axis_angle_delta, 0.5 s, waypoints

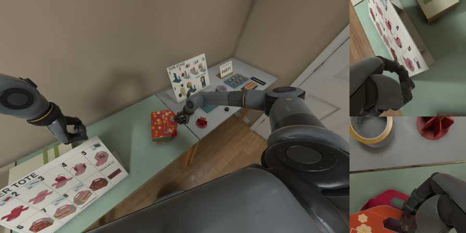R 564 -178 118, 38 74 -56, -22 -52 -83, 0, tips 17 43 121, 24 56 124, 6 56 124, -14 43 56. L 445 198 380, 36 -60 -72, 35 -63 69, 0, tips 36 -77 94, 30 -110 121, 6 -40 65, -13 -37 60. Base. Head -19 52. Camera 121 -24 751, 58 -19 -79, -32 -95 0

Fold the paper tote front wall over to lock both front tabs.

right position: 0.0 -0.1 -0.7; rotation: -0.44 0.90 0.00 0.7; thumb: 0.3 1.6 -0.7; index: -0.1 -1.1 -0.5; middle: 0.0 -1.1 -0.6; ring: 0.0 0.0 0.0
left position: 0.0 0.0 0.0; gripper: 0.0; thumb: 0.0 0.0 0.0; index: 0.0 0.0 -0.1; middle: 0.0 0.0 0.0; ring: 0.0 0.1 0.0
base: 0.0 0.0 0.0
head: 0.1 0.0
